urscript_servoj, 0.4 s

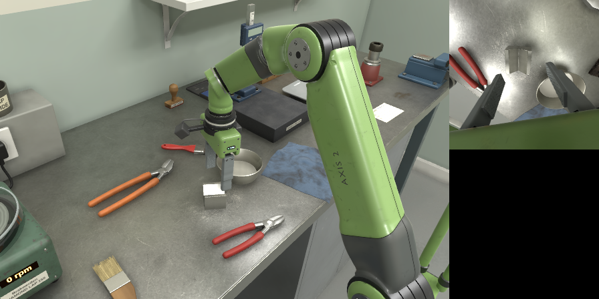R joints 15 33 93 -17 63 79, 420 -114 72, 0 0 -100, 93 -36 0, 76. Camera -26 359 603, 55 -61 -58, -72 -69 4
servoj([0.2670, 0.5680, 1.6299, -0.2935, 1.1037, 1.3705])
rq_move(70)

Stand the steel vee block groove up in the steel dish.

servoj([0.2373, 0.5583, 1.6558, -0.2957, 1.0918, 1.7065])
